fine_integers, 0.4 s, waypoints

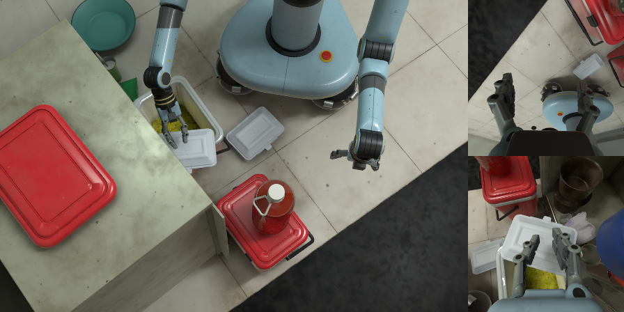R 498 -302 324, 59 34 -73, 55 -84 5, 26. L 499 241 441, -13 0 -99, 0 -100 0, 104. Camera 1057 -2 2059, -30 -6 -95, -18 98 -1
49765,-30239,32412,-26540,-8186,-10657,2570,49938,24117,44139,-31305,2,2043,10399

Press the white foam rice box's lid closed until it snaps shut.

43854,-30353,38747,-26486,-8199,-10702,9381,49920,24124,44138,-31302,-1,2036,10398
